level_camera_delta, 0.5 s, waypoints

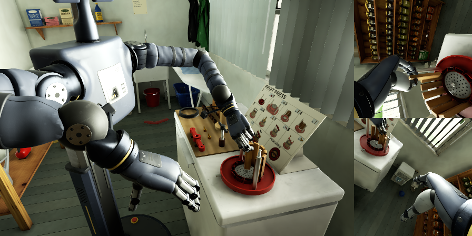R -44 341 301, 0 100 0, 99 0 16, 96, tips 15 -12 123, 21 106 124, 4 106 125, -13 107 122, -28 104 102. L 241 472 652, 60 79 -13, 20 1 98, 5, tips 14 -37 124, 23 -57 125, 6 -57 125, -10 -43 55, -22 -42 51. Base. Camera 667, -2 46 89, 100 5 0

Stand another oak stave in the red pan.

R500500500 L503528485499505500495t501486495i499507497m500506498r500500500l500500501 B500500500
